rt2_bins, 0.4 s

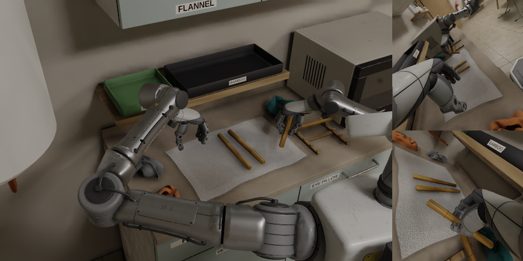R 700 -88 58, 7 13 -99, 50 85 15, 15, tips 16 35 134, 25 67 135, 7 66 135, -11 66 132. L 562 312 183, 0 0 -100, -32 95 0, 60, tips 12 -13 134, 25 -89 135, 6 -89 135, -11 -89 131. Base. Camera -419 521 996, 78 -18 -61, -23 -97 -1

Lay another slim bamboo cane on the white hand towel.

0 125 157 124 123 130 184 255 127 128 128 128 128 128 128 128 128 128 128 128 128 128 128 128 128 128 108 128 128 128 128 128 128 128 128 128 128 128 128 128 128 128
